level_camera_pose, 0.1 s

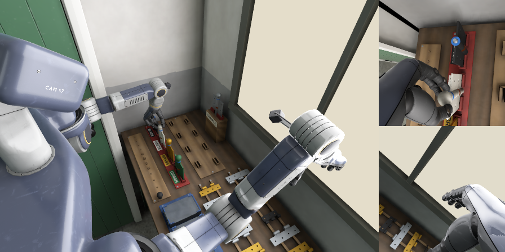R 314 491 377, 0 100 0, 83 0 55, 96, tips 15 -12 123, 21 106 124, 4 106 125, -13 107 122, -28 104 102. L -149 761 871, 37 92 -16, 83 -40 -38, 20, tips 14 -29 124, 24 -63 126, 6 -64 125, -10 -40 63, -21 -39 57. Base. Camera 1749, 0 66 75, 100 0 0
R579623344500600500583500555096t500500500i500500500m500500500r500500500l500500500 L463690468537592484583460462020t500500500i500500500m500500500r500500500l500500500 B500500500

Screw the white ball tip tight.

L463690468533592477575460447004t502488497i499506498m500505498r500500497l500500498
